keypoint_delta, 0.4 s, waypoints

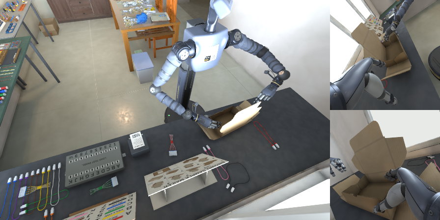R 399 941 621, 86 41 31, 45 -29 -84, 90, tips 15 -9 124, 21 95 126, 5 96 126, -8 96 121, -28 92 108. L 744 857 759, -8 99 -7, 76 11 64, 96, tips 15 12 123, 24 -104 125, 6 -106 125, -10 -40 66, -21 -39 59. Base. Camera 1012, 2 80 60, 100 -2 0

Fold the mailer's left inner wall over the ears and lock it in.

R500506499501495500497503506t500501500i500500500m499500500r495494501l500500500 L511512507480500488512501508t500483501i500512500m500512500r500500499l501501499 B500500500
